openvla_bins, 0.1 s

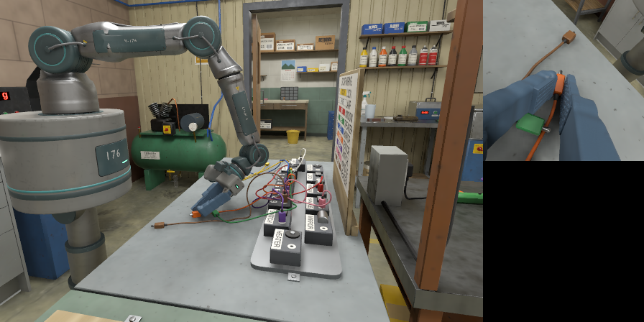R -130 146 860, -69 67 -28, -54 -21 82, 10. Base. Camera 1237, -2 -97 -25

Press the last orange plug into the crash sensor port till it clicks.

128 126 128 128 128 128 0 128 128 128
